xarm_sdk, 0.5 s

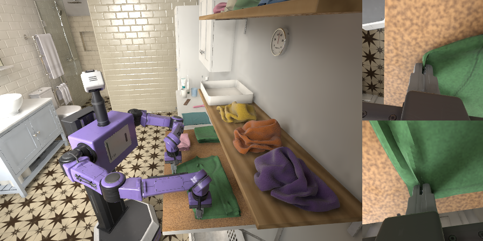R 656 -150 876, -1 0 -100, 90 43 0, 2. L 433 68 874, 0 0 -100, 90 43 0, 4. Base. Camera 808 -669 1647, -35 81 -47, 93 38 -3
right.set_servo_cartesian([656.2, -149.6, 876.4, -179.7, -0.2, 115.4])
right.set_gripper_position(23)
left.set_servo_cartesian([433.5, 67.8, 874.4, -180.0, 0.1, 115.2])
left.set_gripper_position(33)
base.move(0.0, 0.0, 0.0)

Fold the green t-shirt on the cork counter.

right.set_servo_cartesian([656.1, -148.9, 885.6, -180.1, 0.1, 115.9])
right.set_gripper_position(267)
left.set_servo_cartesian([433.6, 67.8, 871.3, -179.8, -0.1, 115.3])
left.set_gripper_position(52)
base.move(-0.1, 0.0, 0.0)
